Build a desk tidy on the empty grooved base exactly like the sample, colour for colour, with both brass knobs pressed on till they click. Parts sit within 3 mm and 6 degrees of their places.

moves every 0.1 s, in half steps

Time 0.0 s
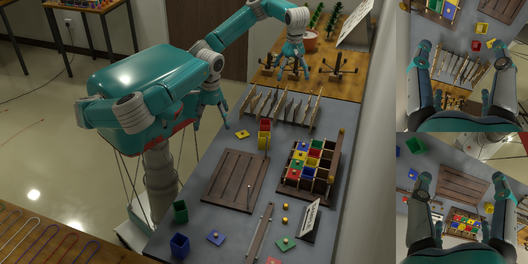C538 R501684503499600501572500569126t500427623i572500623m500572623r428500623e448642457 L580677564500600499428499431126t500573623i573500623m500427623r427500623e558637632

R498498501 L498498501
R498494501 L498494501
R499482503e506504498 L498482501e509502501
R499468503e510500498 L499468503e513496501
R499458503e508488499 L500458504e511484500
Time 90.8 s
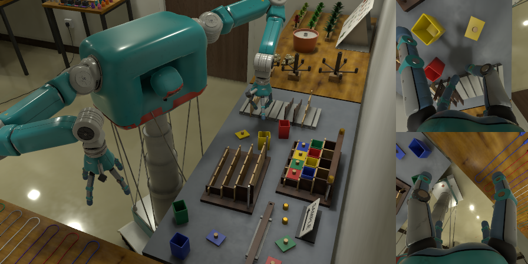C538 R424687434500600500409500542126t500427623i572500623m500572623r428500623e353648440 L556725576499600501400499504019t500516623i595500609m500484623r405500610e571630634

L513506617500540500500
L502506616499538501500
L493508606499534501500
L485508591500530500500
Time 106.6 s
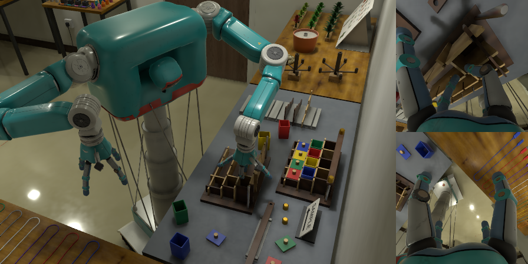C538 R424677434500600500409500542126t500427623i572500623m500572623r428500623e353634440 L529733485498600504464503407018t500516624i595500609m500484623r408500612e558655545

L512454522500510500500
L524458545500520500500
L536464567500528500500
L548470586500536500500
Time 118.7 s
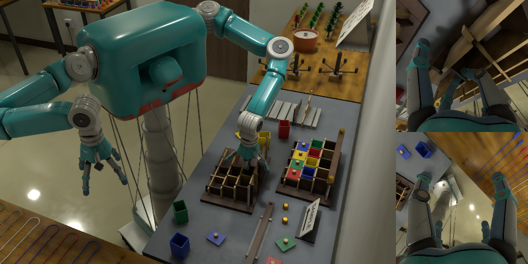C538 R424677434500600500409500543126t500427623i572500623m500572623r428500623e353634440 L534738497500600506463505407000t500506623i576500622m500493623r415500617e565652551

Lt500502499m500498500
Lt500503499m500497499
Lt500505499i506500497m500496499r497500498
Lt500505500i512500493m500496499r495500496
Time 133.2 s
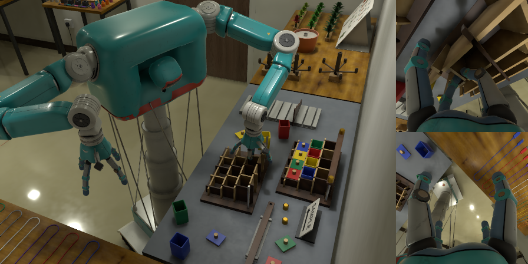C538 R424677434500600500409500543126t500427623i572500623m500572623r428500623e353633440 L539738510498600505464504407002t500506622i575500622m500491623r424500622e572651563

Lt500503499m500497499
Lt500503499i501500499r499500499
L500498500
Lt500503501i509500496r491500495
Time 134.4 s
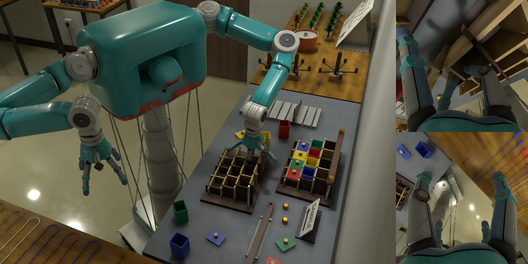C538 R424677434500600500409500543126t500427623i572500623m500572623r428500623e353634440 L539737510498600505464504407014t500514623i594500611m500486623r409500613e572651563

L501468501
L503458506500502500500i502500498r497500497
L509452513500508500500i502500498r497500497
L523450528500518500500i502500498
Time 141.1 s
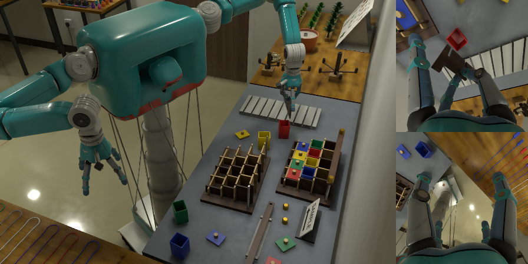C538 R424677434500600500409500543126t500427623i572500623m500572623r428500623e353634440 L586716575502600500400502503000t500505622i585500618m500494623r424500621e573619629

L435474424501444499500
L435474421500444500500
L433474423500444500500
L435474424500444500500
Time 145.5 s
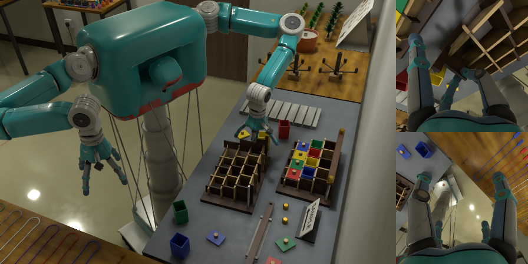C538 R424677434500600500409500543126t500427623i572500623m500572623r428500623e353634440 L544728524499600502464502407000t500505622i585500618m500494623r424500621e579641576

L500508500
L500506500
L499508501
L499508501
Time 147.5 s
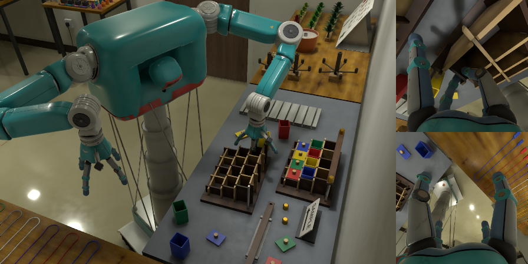C538 R424677434500600500409500543126t500427623i572500623m500572623r428500623e353634440 L544738523499600502464502407003t500507623i585500618m500491624r424500621e577647575

L500498500t500503499m500497499
hold
Lt500502500i504500497m500497500r492500496
Lt500502501i505500496r487500492
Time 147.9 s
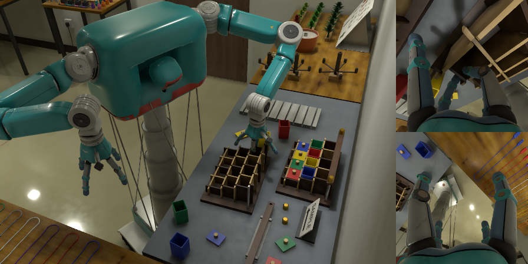C538 R424677434500600500409500543126t500427623i572500623m500572623r428500623e353634440 L544738523499600502464502407009t500511622i585500617m500488622r423500621e577647575

Lt500502501i504500497r486500492
Li509500493m500499501r487500491
hold
Li507500494r495500496
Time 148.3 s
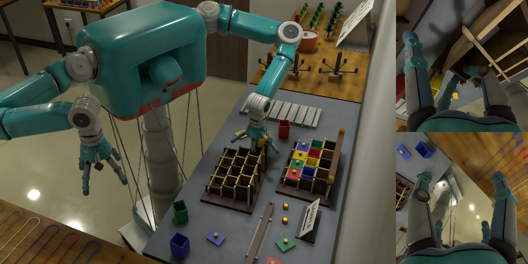C538 R424677434500600500409500543126t500427623i572500623m500572623r428500623e353634440 L544738523499600502464502407013t500512623i591500613m500487623r407500612e577647575

L499494501t500502500m500499500r497500497
L499490501i503500497r498500498
L500480500t500503500m500497500
L500470500
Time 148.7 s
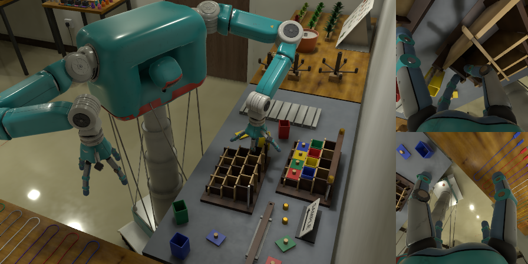C538 R424677434500600500409500542126t500427623i572500623m500572623r428500623e353634440 L544736523499600502464502407015t500514623i595500609m500486623r407500611e577646575

L503460506t500502500r498500498
L509452513r498500498
L518446526
L530442543r498500498
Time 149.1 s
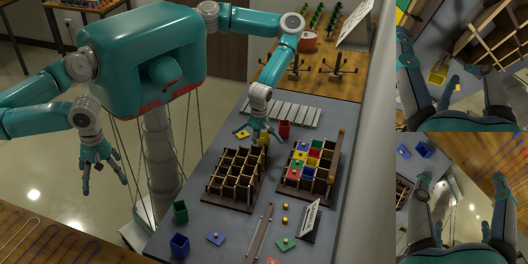C538 R424677434500600500409500543126t500427623i572500623m500572623r428500623e353634440 L546727526499600502464501407019t500516623i596500608m500484623r408500612e580640580

L544442558t500502500m500498500r496500496
Re499500499 L553442571497500500500e509440591
L558440580
L558440580
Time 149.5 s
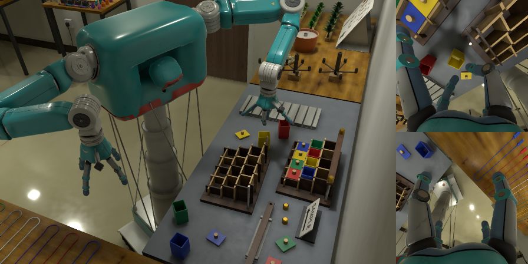C538 R424677434500600500409500542126t500427623i572500623m500572623r428500623e353634440 L557714540499600500464500407023t500518623i596500608m500482623r408500612e581627600

L557442575
L549448566
L538460552
L526472535
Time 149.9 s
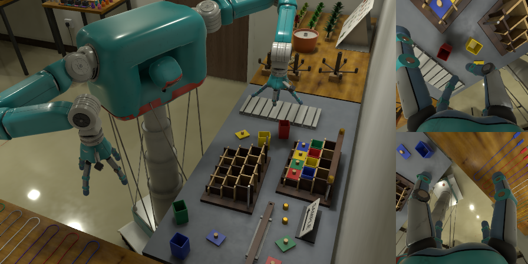C538 R424677434500600500409500543126t500427623i572500623m500572623r428500623e353634440 L568704555499600500464500407023t500518623i596500608m500482623r408500612e577618619

L515484519
L505492509
hold
hold
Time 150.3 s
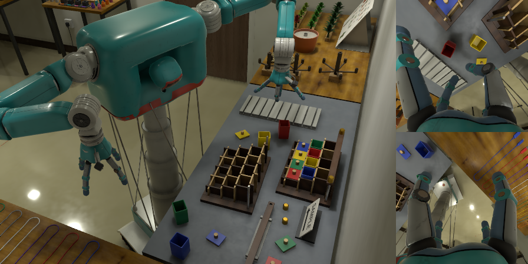C538 R424677434500600500409500543126t500427623i572500623m500572623r428500623e353634440 L570702557499600500464500407023t500518623i596500608m500482623r408500612e575616622

L500498500499500499500
B501500506
B502500517
B504500532
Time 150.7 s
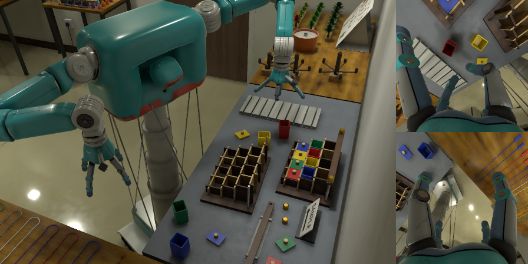C538 R426677433500600500409500541126t500427623i572500623m500572623r428500623e355633438 L570702559500600500465500406023t500518623i596500608m500482623r408500612e574616624

R501498502 L498498504 B505501544
B506502553
B507503561
R500498500 L501498502 B509505568
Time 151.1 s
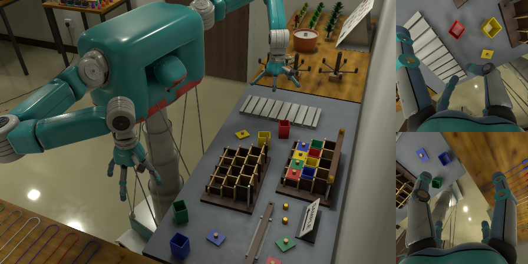C538 R451677429500600500403500523126t500427623i572500623m500572623r428500623e376634423 L568702579500600500483500401023t500518623i596500608m500482623r408500612e563616641

B510507570
B510509567
B510510566
R498498501 B509513562
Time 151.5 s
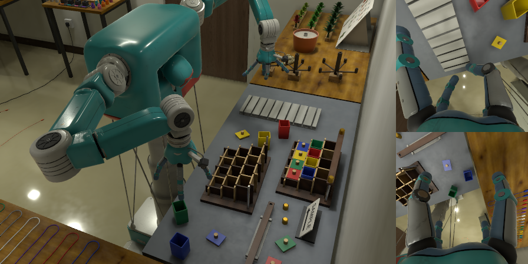C538 R484677429500600500400500500126t500427623i572500623m500572623r428500623e413634406 L562702604500600500507500400023t500518623i596500608m500482623r408500612e542616662

B508515554
B507517551
R498496500 B506519543
B505521534
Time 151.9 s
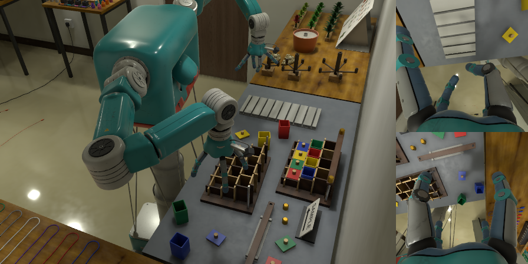C538 R506677433500600500401500484126t500427623i572500623m500572623r428500623e443634398 L555702618500600500523500403023t500518623i596500608m500482623r408500612e523616674

B504522524
R498498500 B503523518
R496498500 B502524511
L496496500
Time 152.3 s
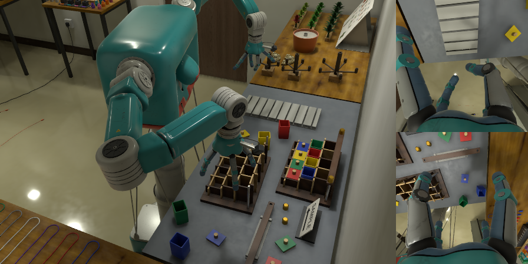C538 R512677435500600500402500479126t500427623i572500623m500572623r428500623e450634397 L553702622500600500527500404023t500518623i596500608m500482623r408500612e518616677

hold
hold
hold
L498498500
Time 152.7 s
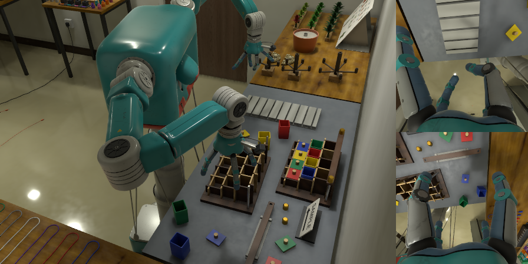C538 R512677436500600500402500478126t500427623i572500623m500572623r428500623e451634397 L552702623500600500528500404023t500518623i596500608m500482623r408500612e516616677

R494496500
hold
hold
B500500500 E499500
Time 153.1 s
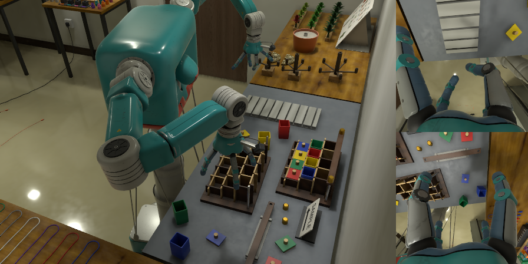C538 R512677436500600500402500478126t500427623i572500623m500572623r428500623e451634397 L552702623500600500528500404023t500518623i596500608m500482623r408500612e516616677

E486500
E459501
R496498498 L504498496500502500500 E425500
R498500496500502500500 L509500493 E398500
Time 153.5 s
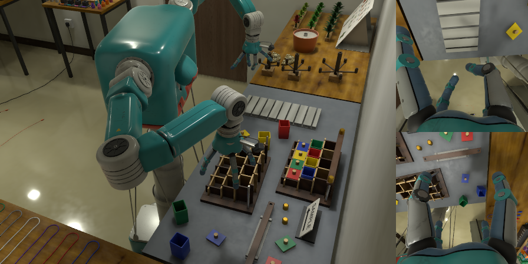C538 R512677436500600500403500478126t500427623i572500623m500572623r428500623e451633397 L551702623500600500528500404023t500518623i596500608m500482623r408500612e515617678

R496498499 E385500
R494494502 L492494503 E391500
R499496503 L494496505 E415500
R506498501500498500500 L498498504500498500500
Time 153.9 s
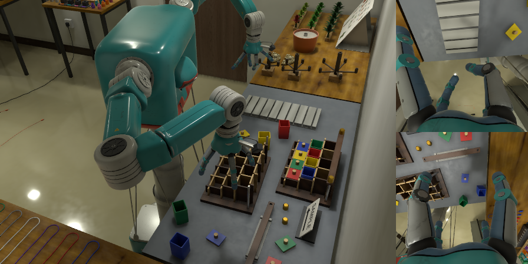C538 R511677436500600500402500479126t500427623i572500623m500572623r428500623e451633397 L552702623500600500528500404023t500518623i596500608m500482623r408500612e516617677

hold
hold
hold
R499498501
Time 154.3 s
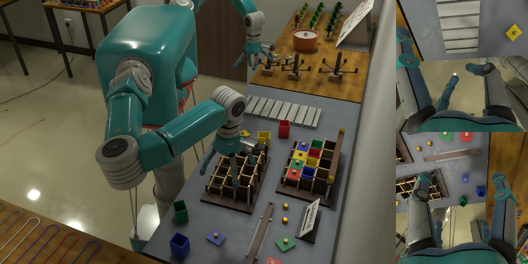C538 R512677436500600500402500478126t500427623i572500623m500572623r428500623e451633397 L552702623500600500528500404023t500518623i596500608m500482623r408500612e516616677

hold
hold
R497502500500494500500t500506500i494500500m500494500r506500500
R493506498500484500500t500512500i488500500m500488500r512500500
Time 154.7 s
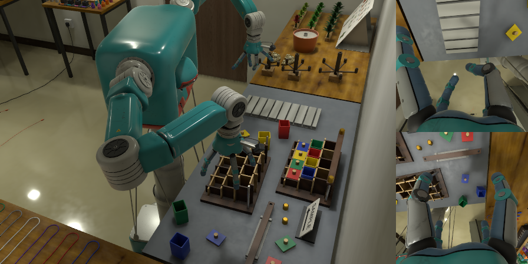C538 R512677436500600500403500475125t500431624i569500624m500569624r431500624e451634397 L552702623500600500528500404023t500518623i596500608m500482623r408500612e516616677

R490512498500472500500t500512500i489500500m500489500r511500500
R489518500500460500500t500509499i490500499m500490499r510500499
R486524500501452501500t500506500i489500500m500489500r510500500
R484526498501446501500t500505500i489500500m500489500r511500500
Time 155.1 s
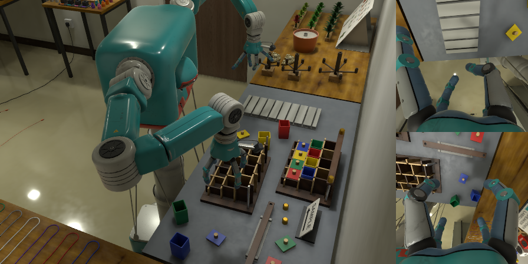C538 R509682435500600501416500446099t500443623i555500623m500555623r444500623e448634397 L552702623500600500528500404023t500518623i596500608m500482623r408500612e516616677

R483528497500444500500t500505500i488500500m500488500r512500500 L497498500
R483528497500444500500t500506500i489500500m500489500r511500500
R482526498501444501500t500507500i489500500m500489500r511500500
R484526498501444501500t500508500i488500500m500488500r512500500
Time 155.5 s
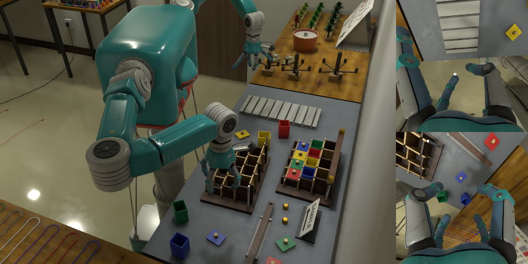C538 R506689435500600500445500416079t500450623i542500623m500542623r457500623e445634397 L552702623500600500528500404023t500518623i596500608m500482623r408500612e516616677

R484528498500444500500t500509500i488500500m500488500r512500500
R484528498500444500500t500509500i488500500m500488500r512500500
R483526500500444500500t500511500i487500500m500487500r512500500
R484528498500444500500t500512500i488500500m500488500r512500500
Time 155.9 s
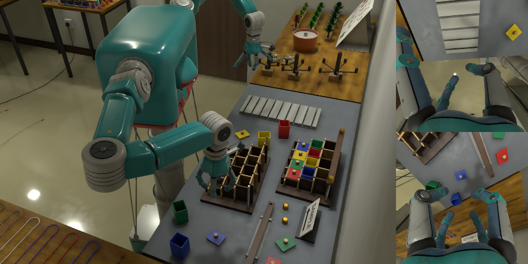C538 R503695434500600500485500401054t500462623i529500624m500529624r471500624e442634397 L552702623500600500528500404023t500518623i596500608m500482623r408500612e516616677

R484530498501450501500t500512500i494500500m500494500r506500500
R487534498501458501500t500512500i495500500m500495500r506500500
R490542498500470500500t500505499i494500498m500494498r506500498
R494550500501482499500t500512495i479500490m500479490r522500490
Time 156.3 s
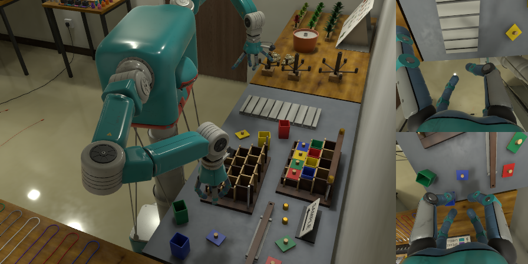C538 R501703434500600500511500401036t500473623i522500623m500522623r477500623e440637397 L552702623500600500528500404023t500518623i596500608m500482623r408500612e516616677

R496556501501490499500t500504499i498500499m500498499r502500499
R499558501t500512496i486500493m500486493r514500493
R499558501t500497503i510500505m500510505r490500505
R499558501t500502500i498500500m500498500r502500500
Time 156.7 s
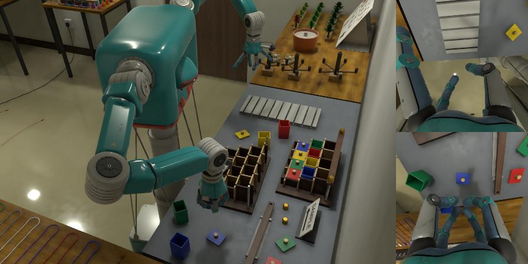C538 R500717434500600501516500401019t500481621i513500620m500513620r487500620e440646398 L552702623500600500528500404023t500518623i596500608m500482623r408500612e516616677

R497560500t500496503i511500505m500511505r489500505
R497560500i507500502m500507502r493500502
R499558501
R500558500
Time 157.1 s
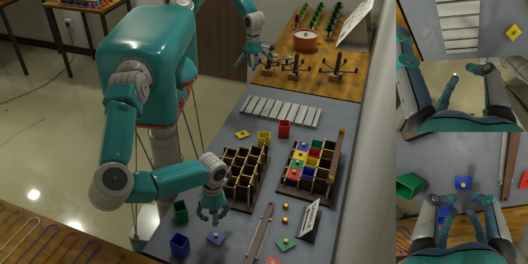C538 R500731434500600500515500401029t500478623i521500623m500521623r479500623e440655400 L552702623500600500528500404023t500518623i596500608m500482623r408500612e516616677

R500554500
R499546501
R499534501
R499520501
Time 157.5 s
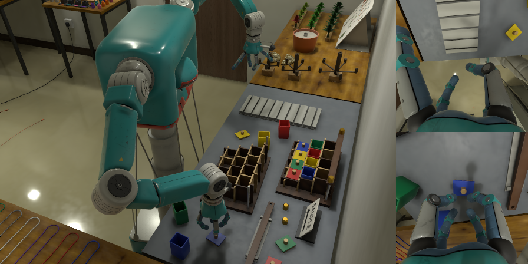C538 R500740434500600500515500401030t500478623i522500623m500522623r478500623e440662402 L552702623500600500528500404023t500518623i596500608m500482623r408500612e516616677

R499508501
hold
hold
hold
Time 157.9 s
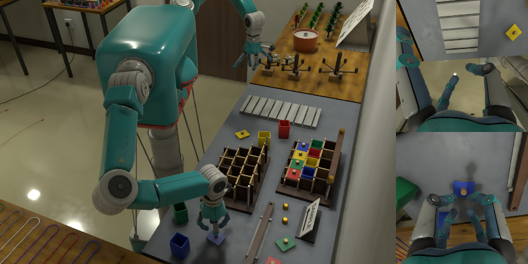C538 R500741434500600500515500401030t500478623i522500623m500522623r478500623e440663402 L552702623500600500528500404023t500518623i596500608m500482623r408500612e516616677

R501506501499500501500
R504516502499502501500
R507526502
R507534502500502500500
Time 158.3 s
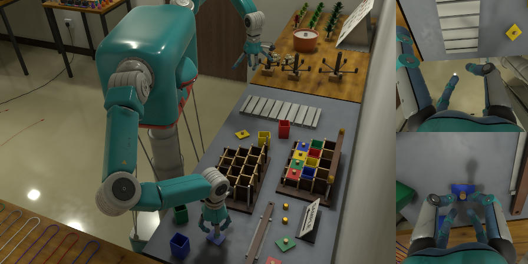C538 R501745434500600500514500401030t500478623i522500623m500522623r478500623e441666404 L552702623500600500528500404023t500518623i596500608m500482623r408500612e516616677

R503534503
R500528503
R500520500
R500512500
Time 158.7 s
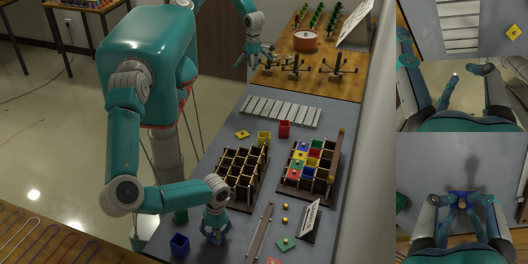C538 R502752435500600500514500401030t500478623i522500623m500522623r478500623e442670406 L552702623500600500528500404023t500518623i596500608m500482623r408500612e516616677

hold
hold
R499498501t500505500i496500500m500496500r504500500
Rr505500500
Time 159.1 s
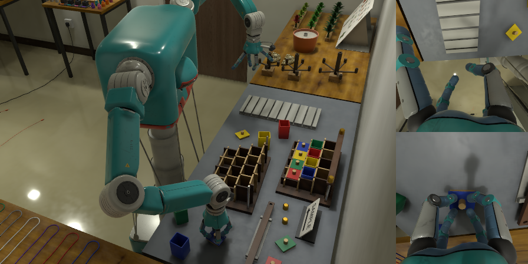C538 R502752435500600500514500401029t500479623i521500623m500521623r479500623e442670406 L552702623500600500528500404023t500518623i596500608m500482623r408500612e516616677

Rt500506500i495500500m500495500
Rt500506500i495500500m500495500r505500500
Rt500505500i495500500m500495500r505500500
Rt500505500i495500500m500495500r505500500
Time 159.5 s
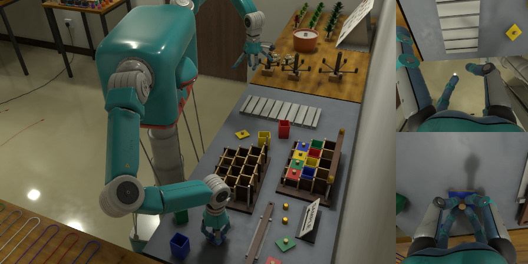C538 R502752435500600500514500401015t500487623i515500623m500515623r485500623e442670406 L552702623500600500528500404023t500518623i596500608m500482623r408500612e516616677

Rt500505500i495500500m500495500r505500500
Rt500506500i495500500m500495500r505500500
Rt500501500i497500500m500500499r505500500
Rt500507496i490500495m500490495r509500495
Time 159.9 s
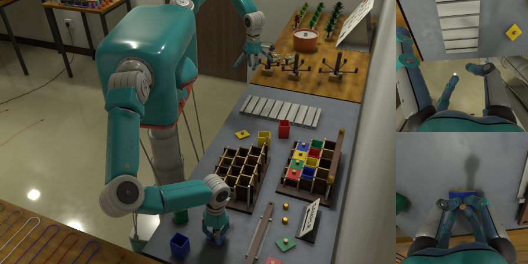C538 R502752435500600500514500401011t500489625i513500624m500514624r488500624e442670406 L552702623500600500528500404023t500518623i596500608m500482623r408500612e516616677

Rt500519487i474500482m500473482r525500482
Rt500529476i463500465m500462466r536500465
Rt500530474i461500461m500460461r538500461
Rt500528476i462500462r537500463
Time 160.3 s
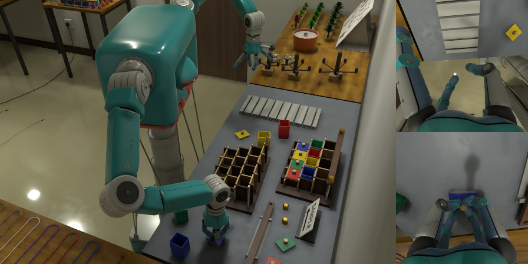C538 R502752435500600500514500401007t500492622i510500622m500513623r491500622e442670406 L552702623500600500528500404023t500518623i596500608m500482623r408500612e516616677

Rt500527477i462500463r536500464
hold
hold
R500490500
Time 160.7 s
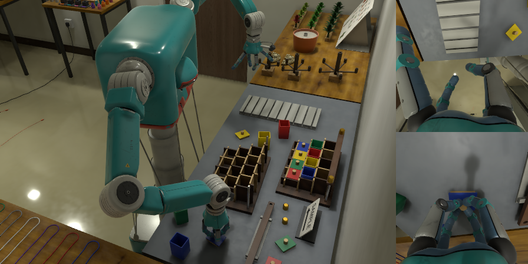C538 R502752435500600500514500401007t500493622i510500622m500513623r491500622e442670406 L552702623500600500528500404023t500518623i596500608m500482623r408500612e516616677

R500482500
R500470506500504500500
R504460516500508500500
R509450538500516500500
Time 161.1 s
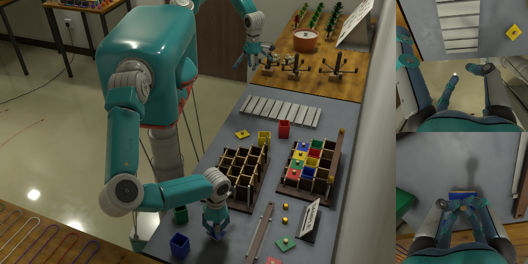C538 R503745437499600500509500400007t500493622i510500622m500513623r491500622e443668405 L552702623500600500528500404023t500518623i596500608m500482623r408500612e516616677

R513444563500524500500
R515442585500532500500e531538521
R519440598500540500500
R521442607501544501500
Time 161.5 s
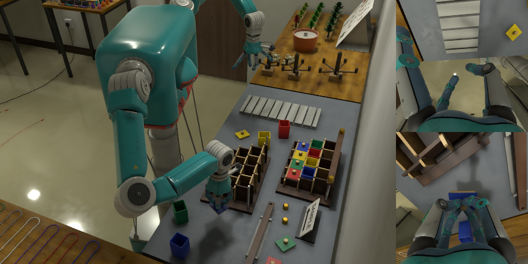C538 R505735454499600501488500401007t500493622i510500622m500513623r491500622e449675409 L552702623500600500528500404023t500518623i596500608m500482623r408500612e516616677

R521446609501544501500t500527478i462501463m500460460r536501464
R521458612501544499500i462501463r536501464e589534548
R520470614501546499500i462501463r536501464e605508541
R518486615503548500500i462501463m500460461r536501465e609498548
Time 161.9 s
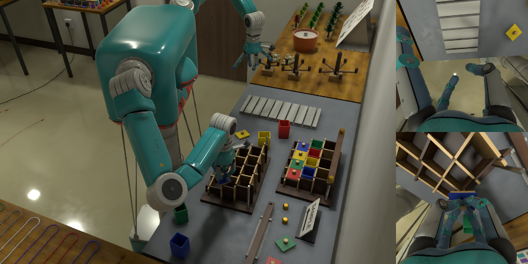C538 R510725481499600503452502412007t500493622i510500622m500513623r491500622e468683419 L552702623500600500528500404023t500518623i596500608m500482623r408500612e516616677

R520500619503550500500i462502463r536502464e609498559
R520506619501548499500i462502463r536502464e599502572
R520510619503548497500i462502463r536502464e581510586
R518510615503548497500i462502463r536502464e563518592
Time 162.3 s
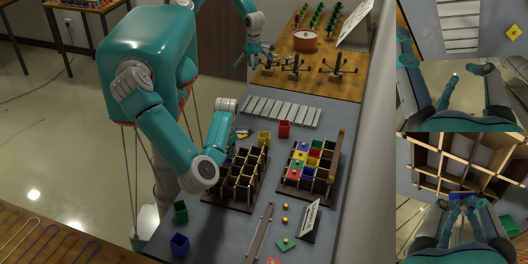C538 R515728507500600505424503435007t500493622i510500622m500513623r491500622e490683435 L552702623500600500528500404023t500518623i596500608m500482623r408500612e516616677

R516512606503544497500i462502463r536502464e551514589
R513514589504536499500t500526479i462502463m500460460r536502465e541508575
R511514570503528497500i462502463r536502465e523510559
R506520544501518499500i462502463r536502465
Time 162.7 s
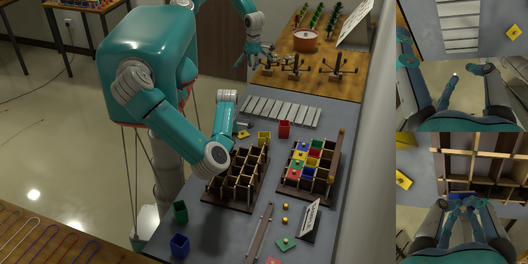C538 R517731525502600506410504456007t500493622i510500622m500513623r491500622e499686452 L552702623500600500528500404023t500518623i596500608m500482623r408500612e516617677

R502524523501510499500i462502463r536502465
R500522508i462502463r536502465
R499516501i462502463r536502465
R499508499500500500500i462502463r536502465
